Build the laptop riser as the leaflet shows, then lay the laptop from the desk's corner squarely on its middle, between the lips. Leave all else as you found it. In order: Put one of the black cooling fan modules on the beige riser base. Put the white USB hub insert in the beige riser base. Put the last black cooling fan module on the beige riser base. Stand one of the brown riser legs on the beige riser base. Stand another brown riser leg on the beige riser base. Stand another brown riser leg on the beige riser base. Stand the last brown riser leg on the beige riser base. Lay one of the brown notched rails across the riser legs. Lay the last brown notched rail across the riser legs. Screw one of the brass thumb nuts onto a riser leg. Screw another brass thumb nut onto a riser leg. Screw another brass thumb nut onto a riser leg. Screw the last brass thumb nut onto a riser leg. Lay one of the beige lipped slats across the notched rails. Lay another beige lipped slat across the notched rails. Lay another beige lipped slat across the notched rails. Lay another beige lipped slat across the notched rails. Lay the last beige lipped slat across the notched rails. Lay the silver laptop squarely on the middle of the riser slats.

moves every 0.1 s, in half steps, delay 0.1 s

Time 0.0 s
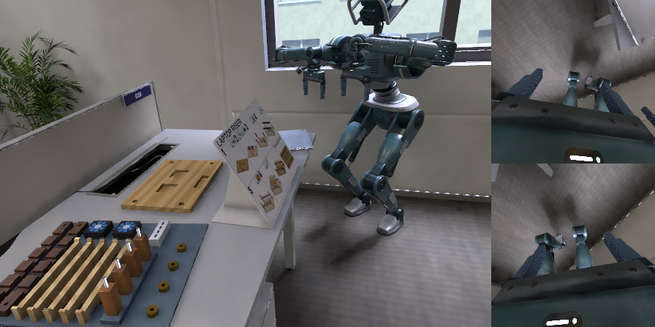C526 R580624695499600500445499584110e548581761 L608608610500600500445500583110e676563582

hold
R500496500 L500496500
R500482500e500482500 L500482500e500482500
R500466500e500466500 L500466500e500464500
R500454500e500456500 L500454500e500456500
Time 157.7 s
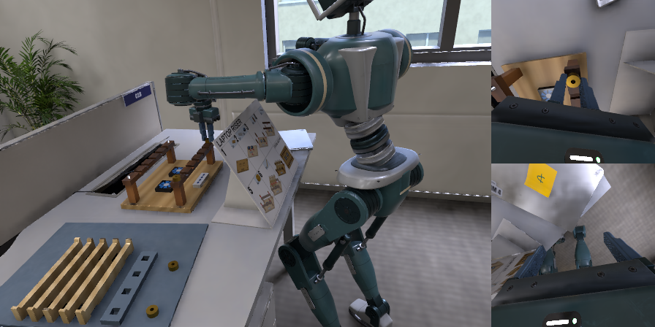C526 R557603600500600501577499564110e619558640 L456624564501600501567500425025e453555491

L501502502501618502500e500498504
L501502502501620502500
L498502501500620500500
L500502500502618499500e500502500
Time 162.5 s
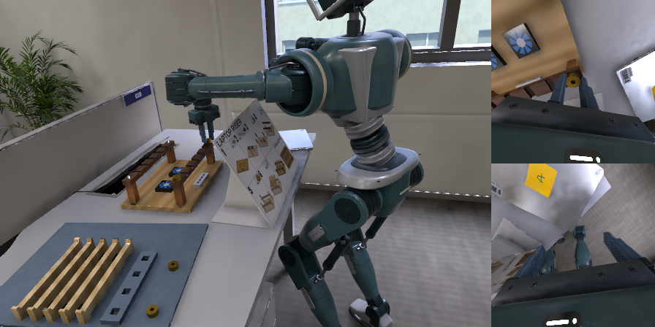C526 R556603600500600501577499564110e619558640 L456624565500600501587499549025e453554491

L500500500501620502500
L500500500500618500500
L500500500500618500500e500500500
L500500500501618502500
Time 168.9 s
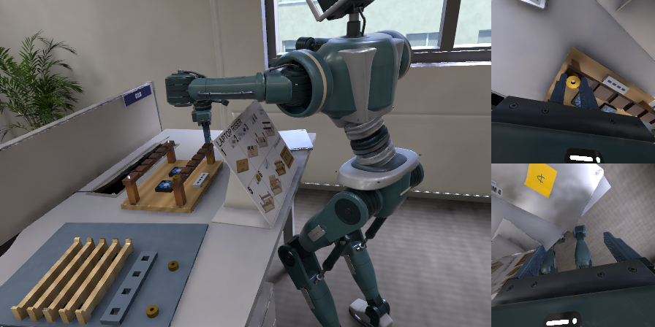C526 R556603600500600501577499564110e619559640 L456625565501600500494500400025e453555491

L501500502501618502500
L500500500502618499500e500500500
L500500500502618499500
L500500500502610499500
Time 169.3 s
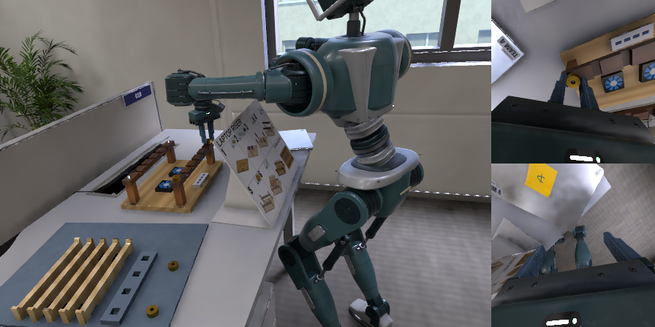C526 R556603600500600501577499564110e619558640 L456625565500600500413501452025e453555491

L500500500500570500500
hold
L501500502500504500500
hold
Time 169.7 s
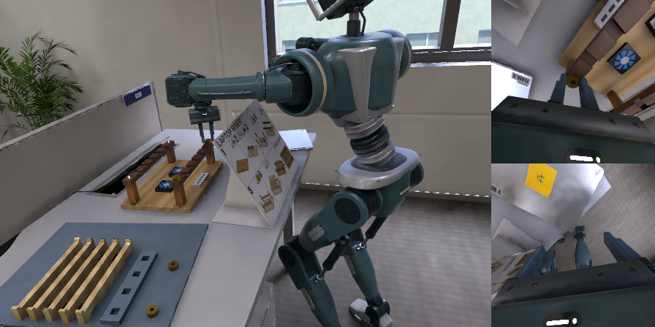C526 R557603600500600501577499564110e619558640 L456625565500600500402500481025e453556491

L500500500502492499510
L500500500502450499507e500496496
L500500500500404500500
L500500500500386500500
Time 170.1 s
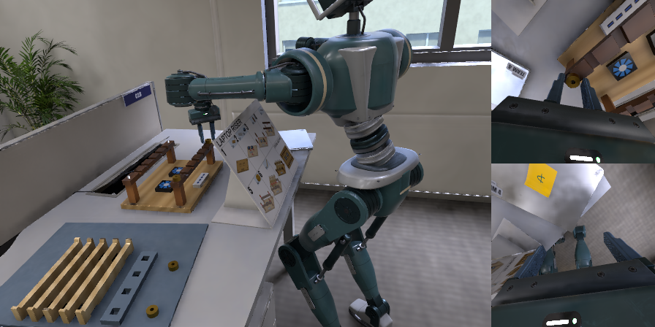C526 R556603600500600501577499564110e619558640 L456625565500600501416501446032e453555491

L500500500499382498500e501494502
L500500500499382498500
L500498500500382500500
L500500500500382500500
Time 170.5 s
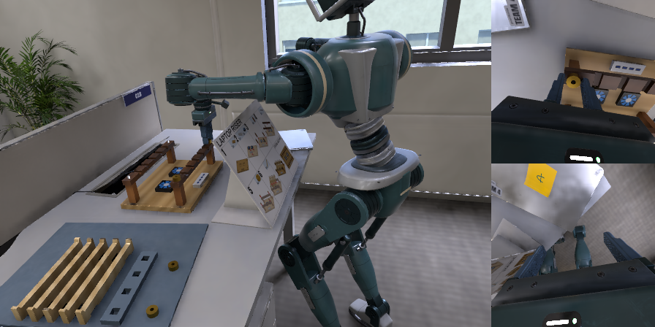C526 R557603600500600501577499564110e619559640 L456625565500600501489501401032e453555491

L500502500500382500500e500496500
L500500500499380498500
L502498499501382497500
L502502499500382500500e500500500
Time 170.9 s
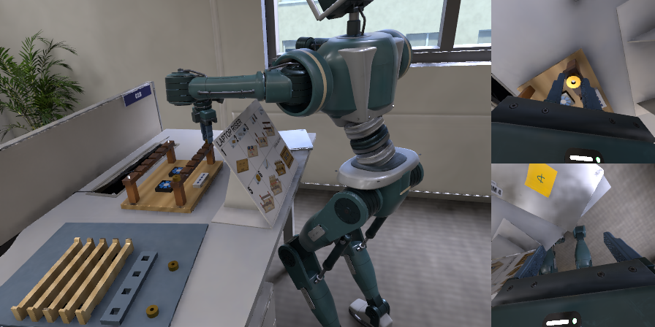C526 R556603600500600501577499564110e619558640 L456625565501600501571500429032e453555491

L500502500500382500500
L498500501500382500500e500498500
L499500498499382498500
L500498500499382498500e501492502
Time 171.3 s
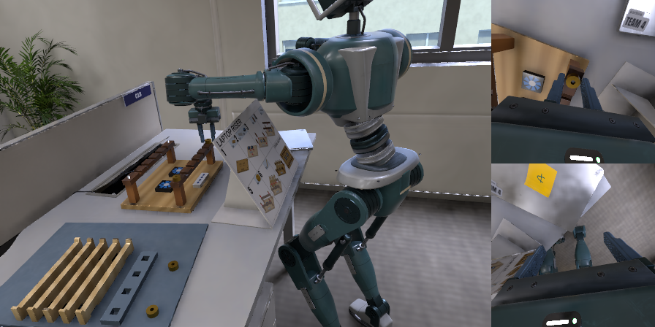C526 R556603600500600501577499564110e619558640 L456625565500600501599500511032e453555491

L500500500500380500500
L500498500500380500500
L500500500502382499500
L500502500502382499500e500496500
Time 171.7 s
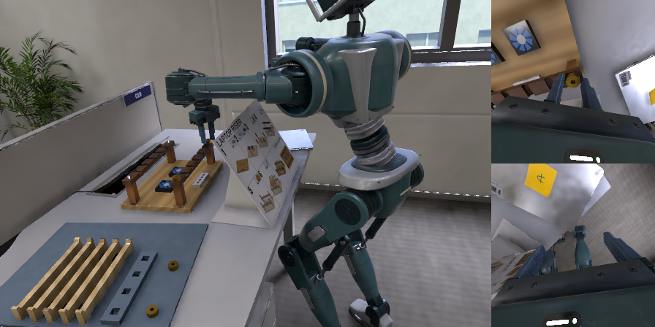C526 R557603600500600501577499564110e619559640 L456625565500600501562499578032e453554491

L500500500499382498500
L500498500499382498500
L500500500500382500500e500498500
L500500500500382500500
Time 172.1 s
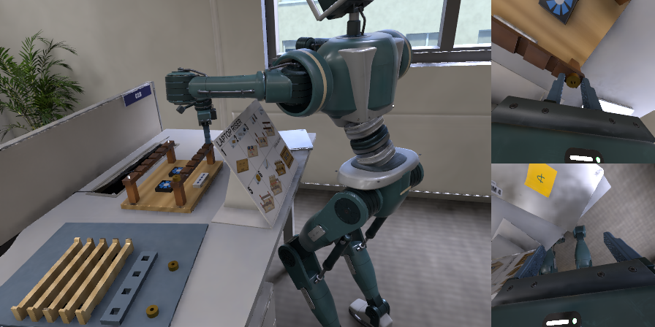C526 R556603600500600501577499564110e619558640 L456625565500600500467500594032e453554491

L501500502502390499500
L500502500500430500500
L499500498500482500484
L500500500500542500500e501492502
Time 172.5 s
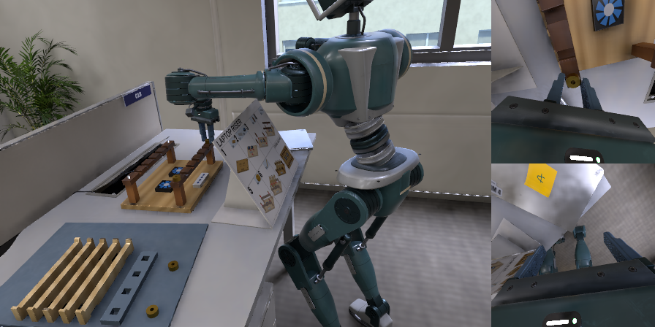C526 R556603600500600501577499564110e619558640 L456625565500600501424500565032e453554491

L500500500500588500500
L500500500500606500500
L500500500500610500500
L500500500501610502500e500498500
